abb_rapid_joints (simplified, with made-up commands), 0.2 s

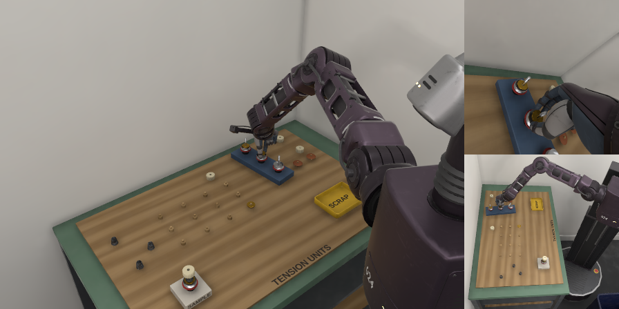R joints 5 104 -66 78 71 -41 117, 172 -700 67, 0 0 -100, -36 -93 0, 19, tips 13 23 104, 21 55 105, 5 55 105, -8 36 47, -18 35 43. Torso joints 730. Base. Camera 377 370 837, -8 -81 -58, -99 12 -2
MoveAbsJ [5.3,103.6,-66.4,77.8,71.3,-40.9,116.6], v10, fine, tool0;
g_MoveTo 19.4;
Set_thumb [12.7,22.7,104.5];
Set_index [20.5,54.8,105.3];
Set_middle [4.7,54.5,104.8];
Set_ring [-8.2,35.8,46.7];
Set_little [-18.2,35.0,42.5];
Set_torso [729.6];
Set_base [0.0,0.0,0.0];

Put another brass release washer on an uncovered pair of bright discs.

MoveAbsJ [5.5,105.6,-67.0,79.4,72.0,-40.0,115.8], v50, fine, tool0;
g_MoveTo 31.2;
Set_thumb [12.7,15.7,104.5];
Set_index [19.5,62.8,105.3];
Set_middle [4.7,62.5,104.8];
Set_ring [-8.2,35.8,49.7];
Set_little [-18.2,34.0,45.5];
Set_base [-0.1,-0.1,0.0];
